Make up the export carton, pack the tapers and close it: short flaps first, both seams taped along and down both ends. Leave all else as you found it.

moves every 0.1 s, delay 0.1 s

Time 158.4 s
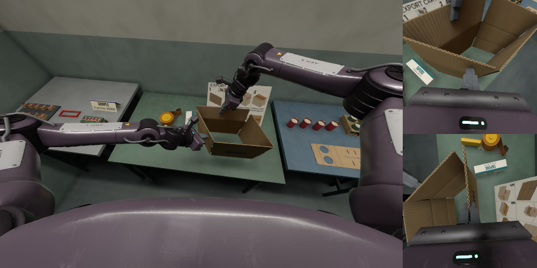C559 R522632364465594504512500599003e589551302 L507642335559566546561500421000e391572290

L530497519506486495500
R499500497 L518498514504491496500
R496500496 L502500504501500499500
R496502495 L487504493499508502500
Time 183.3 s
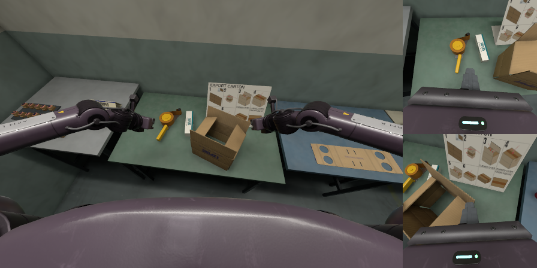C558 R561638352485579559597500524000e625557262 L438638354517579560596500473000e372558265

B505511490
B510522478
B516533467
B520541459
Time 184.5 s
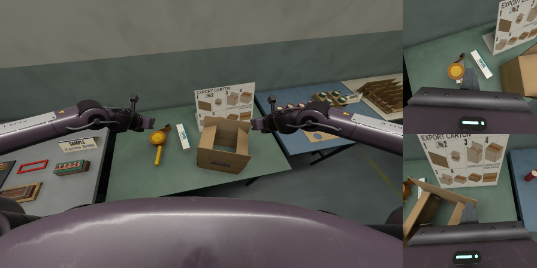C558 R561638352485579559597500524000e626557262 L439638354517579560596500473000e373558265

B508517483
hold
hold
hold
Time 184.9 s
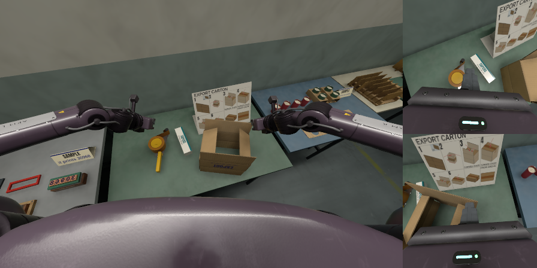C559 R562638352485579559597500524000e626556261 L439638354517579559596500473000e373558264

hold
hold
R497500501500500500516 L499501501500501500500
R496500499498501500500 L507501498500505500500
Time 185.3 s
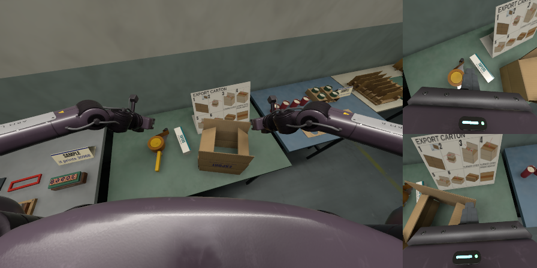C558 R561638353485579559597500524000e624557263 L438638355517578560596500473000e371558266

R495501497496503499531 L518501495500511499500
R491503496494505499500 L534502493500519499500
R486505495492507500531 L546504493501526500500
R484505497490508500500 L552506491501531500500
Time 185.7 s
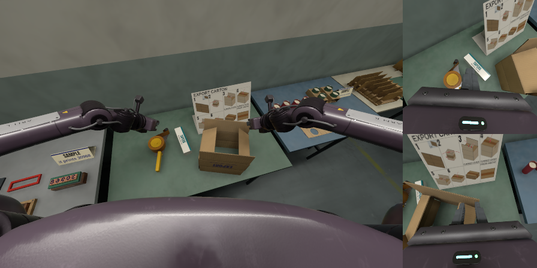C558 R559639352488582555598501520030e623556268 L447639353527578556590500457000e373559268

R483505497489508499518 L554506490500533499500
R482506496489508499500 L554505490500533499500e521502534
R482505495489508499518 L554506488500533499500e525499537
R482505494489508499500 L554505487500533499500
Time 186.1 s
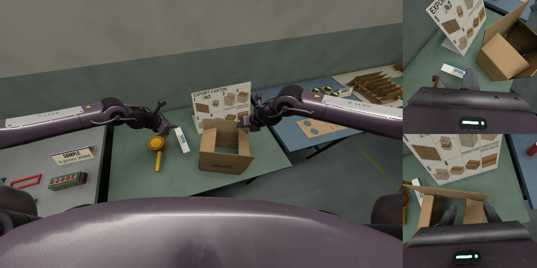C559 R551642350495590542600502508063e614556281 L470642349551578537559500419000e380561280

R483505494489509499518 L553505487500533499500
R483504495489508499500 L550504488500532499500
R484504495490507499517 L544505489500529499500
R488503496493506499500 L533503491501521499500
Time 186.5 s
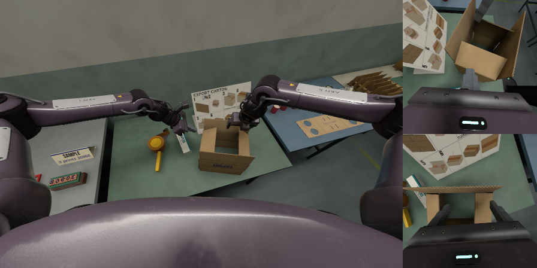C559 R543644348500596527600501494094e603556292 L494645344563577507512499401000e394561296

R492501496496504500500 L521502493500513500500
R496500496498501500500 L510500496500507500500
hold
R499499499500500500500
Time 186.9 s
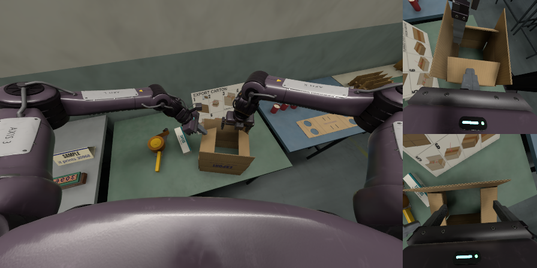C559 R539645347502598519599500488110e598557296 L504646341564577492489499401000e405561303

L499499499
R500500499 L500501499
R500505499 L501508499
R499511500 L501516499
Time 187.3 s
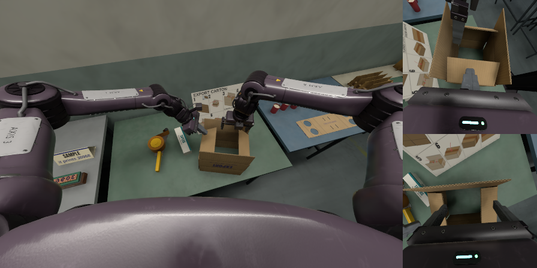C559 R539645347502598519599500488110e598557297 L504646341564577492488500401000e405561303

R496517500 L503526499
R494521501 L505533499500499500500
R491523501500499500500e488508507 L507532498
R489522501 L507526498
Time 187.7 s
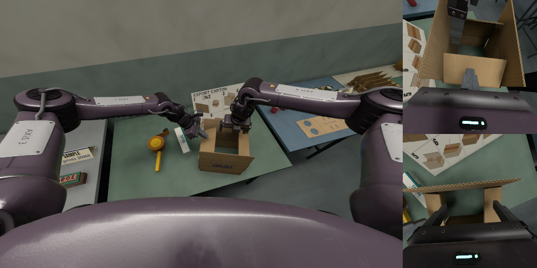C559 R538653348502598519599500488110e595560298 L506657341564577492488499401000e409567304

R489521500 L506519498
R490521499 L505514498
R491520499 L503510498
R494519499 L502506498
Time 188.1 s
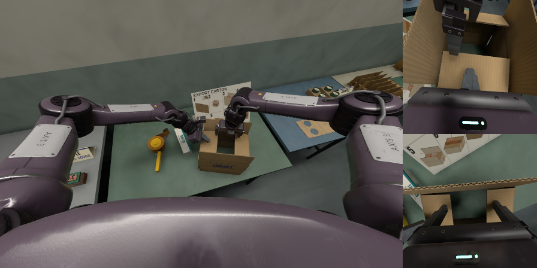C559 R534662349503598519599500489110e590565301 L509666341564577492489499401000e414572305

R497514499
R498509499 L500500498
L498492499
R499501499 L495481499
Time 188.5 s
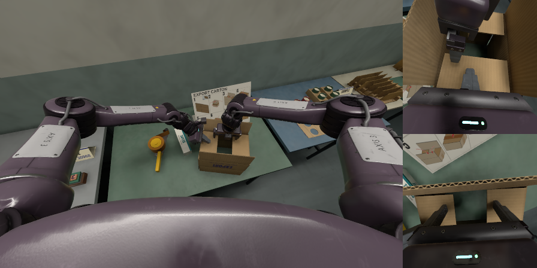C559 R532669349503598519599499489110e587568301 L509668341564577492489500401000e415573305

L492465499500499500500
L490455496500498500500
L492456487500492500500
L497462476500485501500
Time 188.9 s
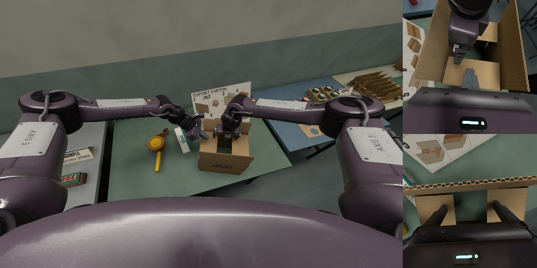C559 R531670349502598519599500489110e587568301 L506654341564577494490500400000e407566304

L503471464500477501500e473494483
L507480456500471501500e481501486
L510489452500468501500e494509494
L512494454500468501500e510512506
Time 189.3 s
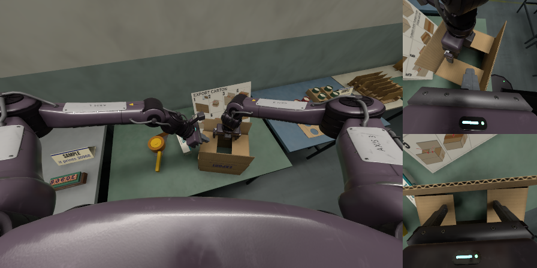C559 R531669349503598519599500489110e587568301 L506642329562578511518500402000e396563296

R501501499 L511499460499469501500
L509503467499471501500
L508504475500478501500
L505502484501485501500
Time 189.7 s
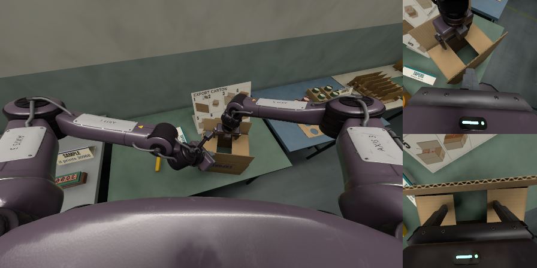C558 R531669349502598519599500489110e587568302 L511641309547579539565499424000e405570302

L502500492500492500500
hold
hold
hold
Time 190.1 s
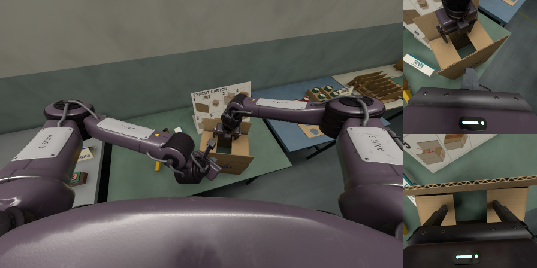C558 R531669349502598519599500489110e587568302 L512641304541579546575499434000e414575305

hold
L501500500
hold
hold
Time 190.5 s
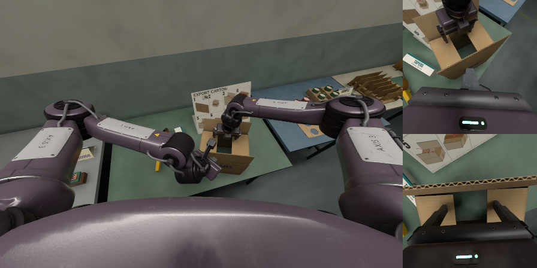C558 R531669349502598519599500489110e587568302 L513641305541579546575499434000e414575305

hold
L501505502
L502510506501500500500
L503513510
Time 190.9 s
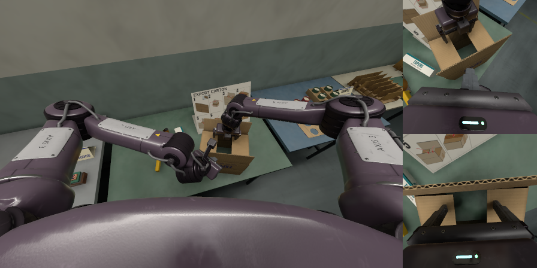C558 R531669349502598519599500489110e587568302 L513643306541579546575499434000e414575305

L503513514
L503510514
L502505513
L502503511500501500500
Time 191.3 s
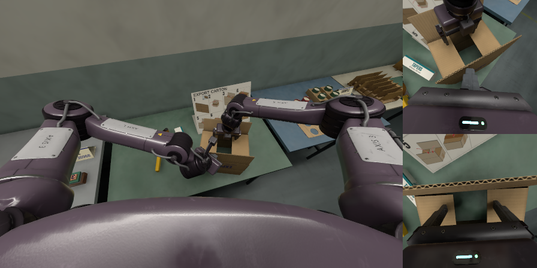C558 R531669349502598519599500489110e587568302 L514648312541579546575500434000e413575305

L501503511
L501504511
L501505511
L501506511
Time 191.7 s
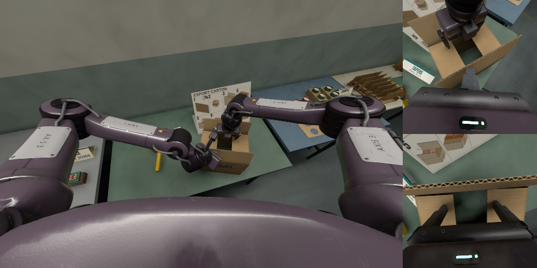C558 R531669349502598519599500489110e587568302 L515649316541579546574500433000e413574305

L501507509
L500506507
L500505504
hold
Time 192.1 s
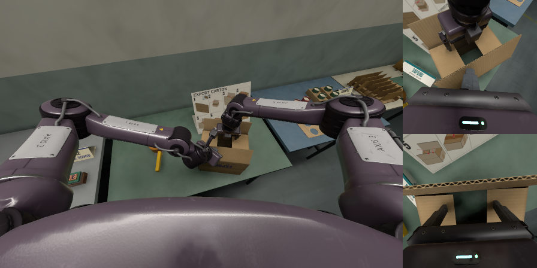C558 R531669350502598519599500489110e587568302 L516651320542578546574500433000e413573305

hold
hold
L499505501
L499507504
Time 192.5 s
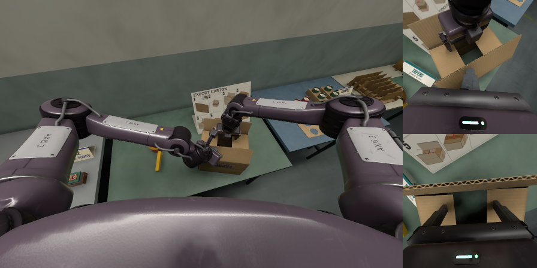C558 R531669350502598519599500489110e587568302 L516651321542578546574500433000e413573305

L500510507
L500513509
L500516510
L500520509
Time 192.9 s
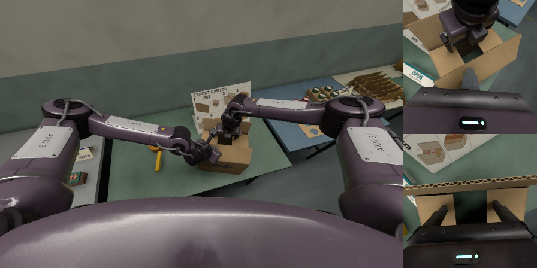C558 R531669349502598519599500489110e587568302 L516654325542578547574500433000e413574305

R501500498 L499524508
R501497498500500500491 L499527506
R503487499 L499526503
R505474500500500500481 L499521500
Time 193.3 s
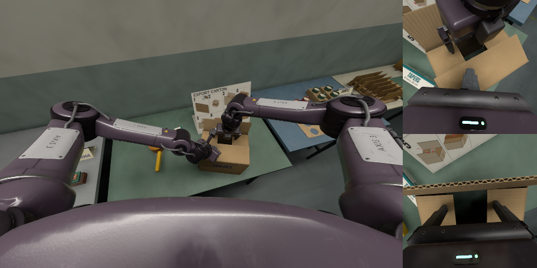C558 R531668349502598519599500489110e587568302 L517663329542578547575500433000e415576305

R506459500 L499513498
R509449502500500500460
R514453511501496500465 L498506497
R519463521502492500460
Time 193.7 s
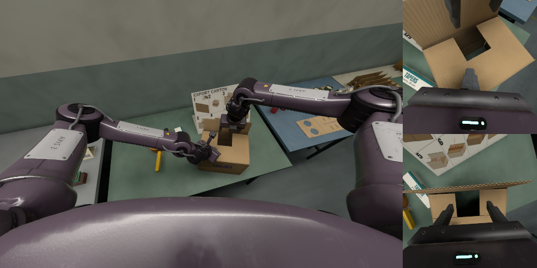C558 R535650350502598519600500490071e593561300 L517666330542578547575500433000e417578305

R523476531503488500460e508483496
R525489536504486500460
R520504527503488500465
R513515512502491499500
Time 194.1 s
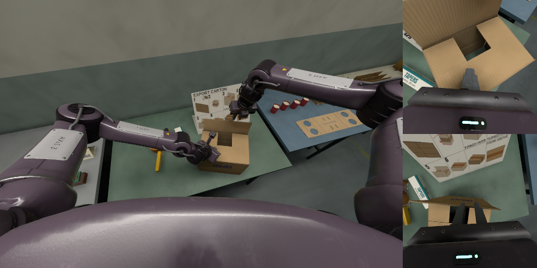C558 R543642362498597523600500506021e597554298 L517667330542578547575500433000e416578305

R505517495502495500500
R500514483
R497508479
R497504479
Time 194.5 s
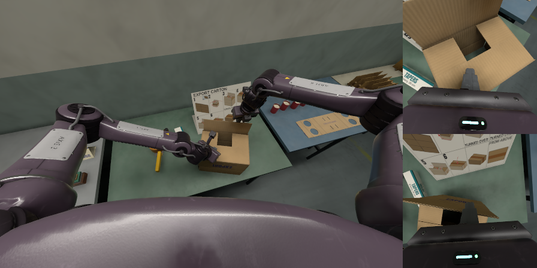C558 R547648362496597526599500515000e600556295 L517667330542578547575500433000e416578305

R497505479
R497507480
R498510481
R498512482
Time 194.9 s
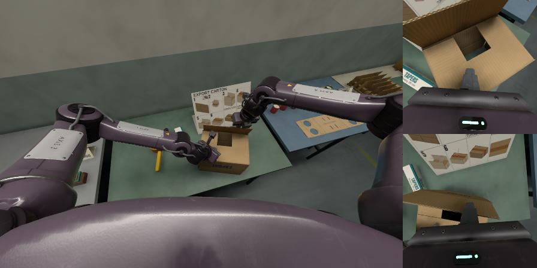C558 R546650354496596526599500515000e603557293 L517667330542578547574500433000e416578305

R498515481
R498518481
R498522482
R498524484499500499500
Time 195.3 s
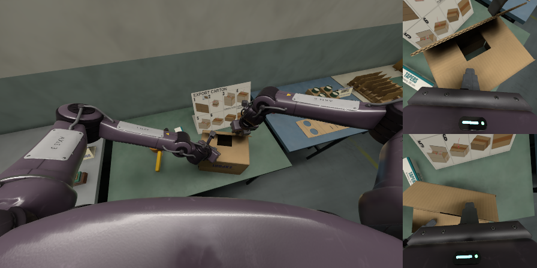C558 R545655347496596526599500515000e605560291 L517667330542578547574500433000e416578305

R498526486
R499525488
R499520492
R499515494
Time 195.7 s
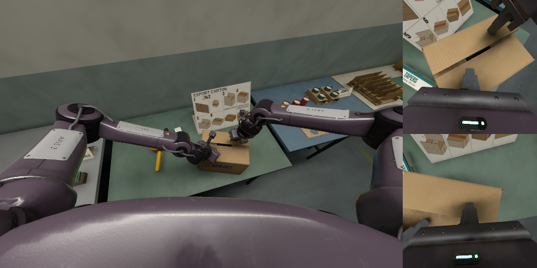C558 R544665343496596526599500515000e605564290 L517667330542578546574500433000e416578305

R500509495
hold
hold
R500494501 L498498496
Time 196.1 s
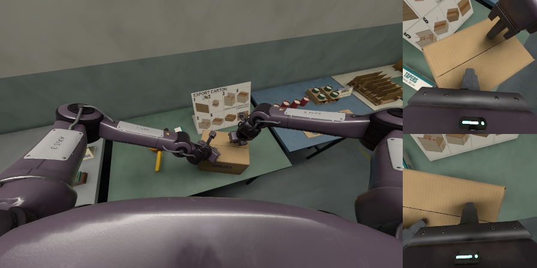C558 R544668342496596526599500515000e605566290 L517667330542578546574500433000e416578305

R500483505e499491503 L498488493
R501468511e498483504 L497472488
R501458514 L494462483500499500510
R501459513 L485465487500497500509
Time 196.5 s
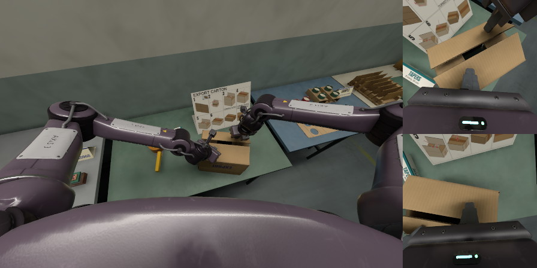C559 R545658345496597525599500515000e605562290 L515658326541579546575500433000e414576304

R500467510 L474475493500495501516
R499480506 L460491501499493501500e471489487
R499492503 L449504507499491500513e462488480
R499498501 L443512510500489500500
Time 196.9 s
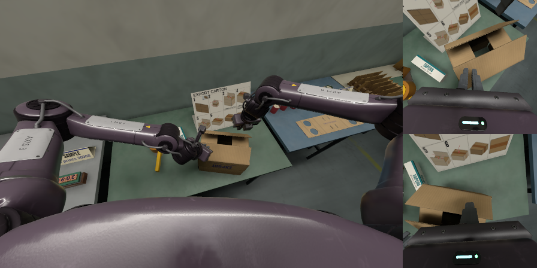C558 R545646349496597525599500515000e605556291 L502650325536579549580500440008e404571301

L442514512500488500521
R499499498 L441514511500488500500
L441514511500489500508
L442514511499489500500
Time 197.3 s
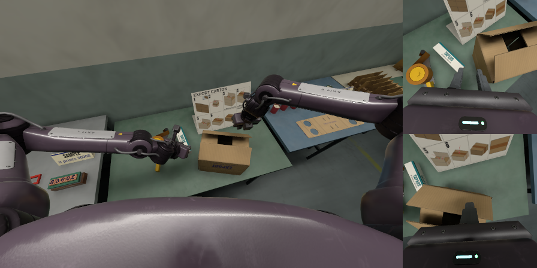C559 R545646349496597525599500515000e605556291 L476656330527579555590500456038e387568288

L442514511499488500508e481493473
L442514511500488501500
L443514511500489501508
L446517510500488500500
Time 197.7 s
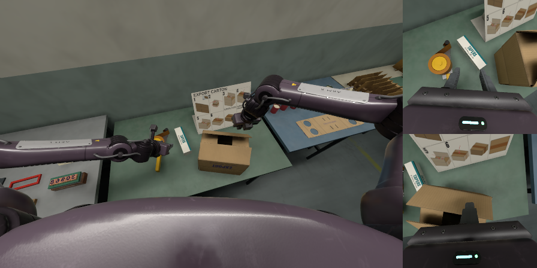C558 R545646350496597525599500515000e605556291 L450663336516580558596500472054e377565274

L452521508499486500505
L467531503499486501500
L481540498499487501500e512516519
L494546492498489500500
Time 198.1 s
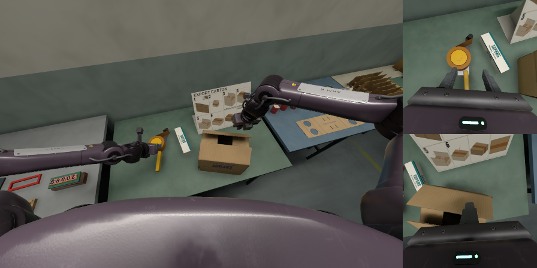C558 R546646350497597525599500515000e606556291 L432675339504581559600500492060e375566269

L501546488499492500500
L503537488500495501500
L502523491e509519503
L500510495500499500500e503511498
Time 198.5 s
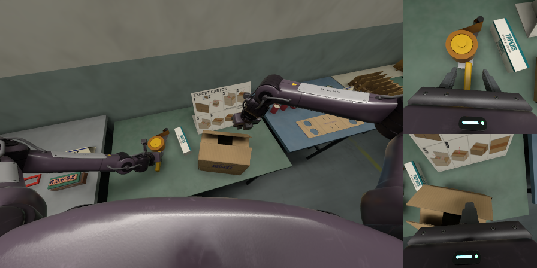C559 R545646349496597525599500515000e605556290 L431693335498582558600500503060e381576277

Le501504499
L501499499
hold
hold
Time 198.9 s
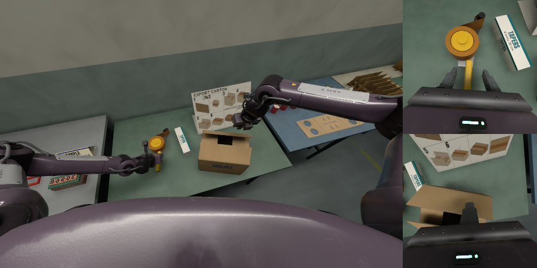C558 R545646350497597525599500515000e606556291 L431695334498582558600500504060e382579276

hold
R501499499
R502499499
hold
hold
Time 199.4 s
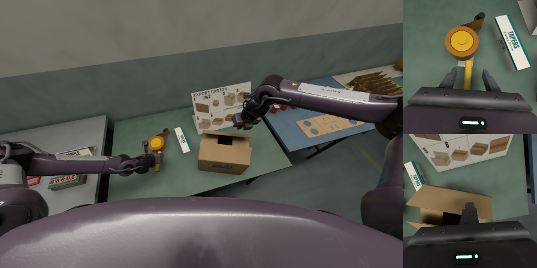C558 R546646350497597525599500515000e606556291 L431695334498582557600500504060e382579276

hold
L500505501
L499511502
L498518504
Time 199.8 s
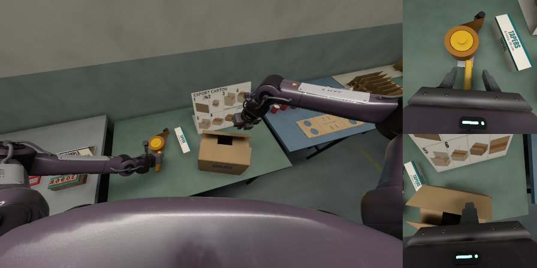C558 R546646350497597525599500515000e606556291 L431696335498582558600500504060e383580277

L498525505
L498527506
L498526506500500500493
L499520505
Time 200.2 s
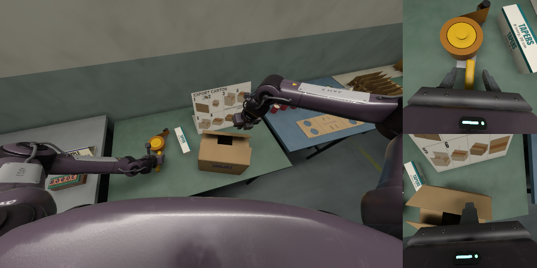C558 R546646350497597525599500515000e606556291 L430707338498582558600500504060e388586279

L500514504500500500486
L499509502
L500505500
L500502499
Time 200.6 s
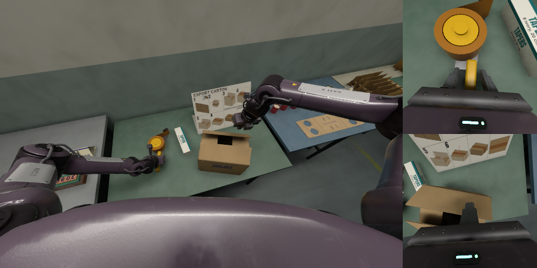C558 R546646350496597525599500515000e606556291 L430714340498582557600500504046e392591281

hold
hold
L500499499500500500460
L500499499500500500460
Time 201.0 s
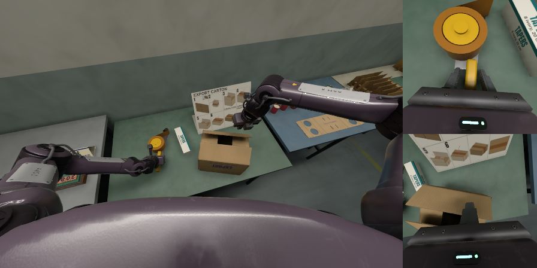C558 R546646350496597525599500515000e606556291 L430714340498582557600500504046e393591281

L500499499500500500468
hold
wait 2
L500493499
L500485499
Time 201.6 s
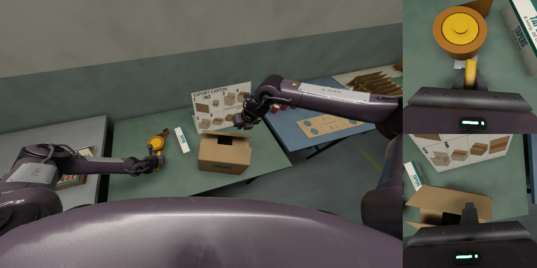C558 R546646350496597525599500515000e606556291 L430714340498582557600500504022e393591281

L500471501
L500459500502501501500
L500449500502502500500e479471492
L501443500502503500500e477466488
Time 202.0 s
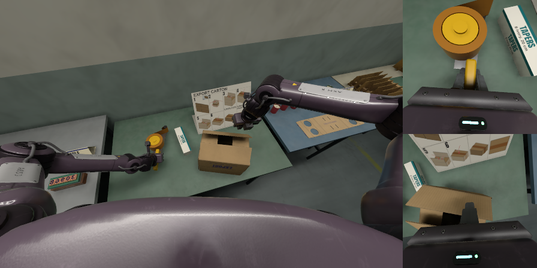C559 R546646349497597525599500515000e606556290 L430703339498582557600500503022e387584278

L500440500502505500500
R503499498501499500500 L501440500502506499500
R511498495502495501500 L505441503501505494500
R521496492504491503500 L512444505500502489500
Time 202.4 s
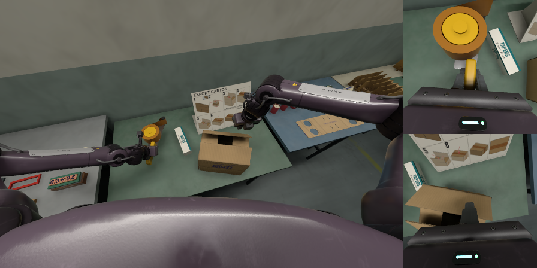C559 R546646349496597525599500515000e606556290 L429681339502582557600500497022e376569270

R534494487507486505500 L522448508498496482500
R545493484508482505500 L530451511495490477500
R550493483509480506500 L534451513494487474500
R550492482510478506500 L534452513493486473500
